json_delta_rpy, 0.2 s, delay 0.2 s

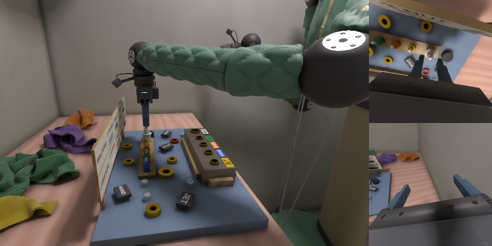R 595 -126 300, 93 -6 -37, 7 -94 34, 110. L 787 287 108, 0 0 -100, 29 -96 0, 32. Camera 577 941 322, 11 -94 -31, -99 -12 1

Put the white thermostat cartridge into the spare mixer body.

{"left": {"position": {"x": -0.5, "y": 0.0, "z": -7.7}, "rotation": {"roll": 0.2, "pitch": -0.3, "yaw": 0.0}, "grip": 0.12}}
